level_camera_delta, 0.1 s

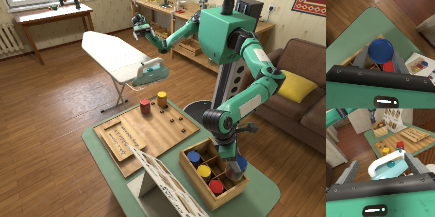R -119 479 1246, 32 28 -90, -95 10 -31, 110. L 267 595 369, 48 86 -16, -31 0 -95, 55. Base. Camera 803, 0 67 74, 100 1 0

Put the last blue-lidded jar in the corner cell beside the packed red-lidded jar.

R500500500500500500500 L501511499500499500489 B500500500
